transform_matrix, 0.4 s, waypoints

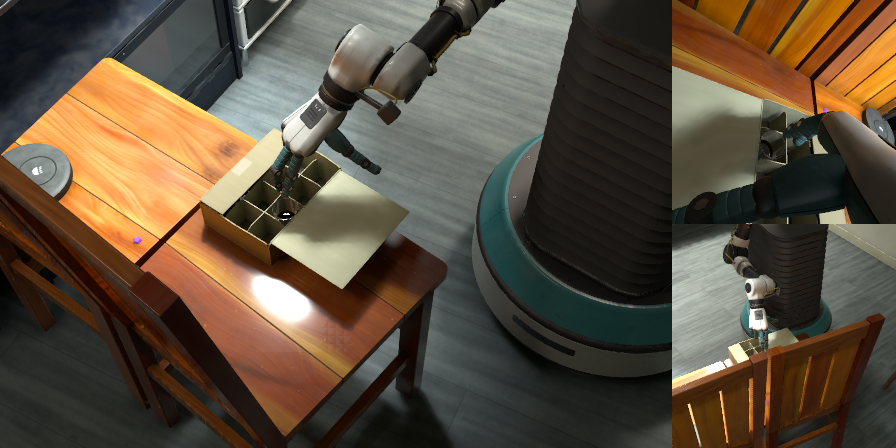R 488 -392 559, 0 0 -100, 94 -34 0, 96, tips 86 -26 90, 23 106 124, 6 106 125, -10 40 67, -21 38 63. Camera 1179 207 1695, -45 -36 -82, -61 79 -2
matrix: 0.341 0.940 -0.003 0.488 0.940 -0.341 0.001 -0.392 0.000 -0.003 -1.000 0.559; gripper: 0.096; thumb: 0.086 -0.026 0.090; index: 0.023 0.106 0.124; middle: 0.006 0.106 0.125; ring: -0.010 0.040 0.067; little: -0.021 0.038 0.063

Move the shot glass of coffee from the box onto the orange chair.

matrix: 0.342 0.940 -0.004 0.492 0.940 -0.342 0.001 -0.389 0.000 -0.004 -1.000 0.524; thumb: 0.086 -0.027 0.090; middle: 0.005 0.106 0.125
